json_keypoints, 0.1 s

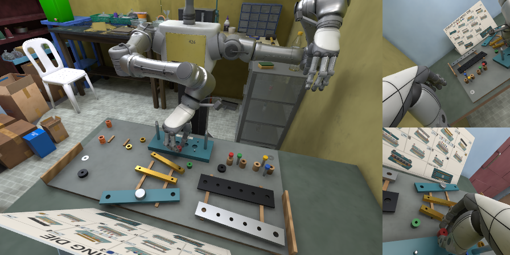R 656 141 65, 0 0 -100, 82 -57 0, 11, tips 16 35 133, 25 64 135, 6 62 135, -11 47 60. L 429 521 274, 0 0 -100, -100 0 0, 104, tips 9 10 133, 25 -112 135, 7 -113 135, -11 -113 131. Base. Camera 1085 298 517, -75 -20 -63, -27 96 2
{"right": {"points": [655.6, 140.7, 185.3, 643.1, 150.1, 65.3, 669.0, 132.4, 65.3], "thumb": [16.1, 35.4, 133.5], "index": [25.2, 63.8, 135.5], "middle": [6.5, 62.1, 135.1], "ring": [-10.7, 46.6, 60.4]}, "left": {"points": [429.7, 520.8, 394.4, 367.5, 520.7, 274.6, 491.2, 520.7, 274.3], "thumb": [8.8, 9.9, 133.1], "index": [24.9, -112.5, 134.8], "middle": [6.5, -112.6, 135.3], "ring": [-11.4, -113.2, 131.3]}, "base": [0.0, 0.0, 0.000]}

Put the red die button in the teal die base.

{"right": {"points": [625.4, 173.9, 188.3, 618.1, 180.3, 68.3, 633.1, 167.1, 68.3], "thumb": [17.0, 47.3, 130.1], "index": [24.0, 57.0, 133.2], "middle": [6.2, 55.7, 132.4], "ring": [-10.7, 45.9, 60.4]}, "left": {"points": [429.0, 521.7, 394.3, 367.0, 521.6, 274.4, 490.7, 521.6, 274.3]}}
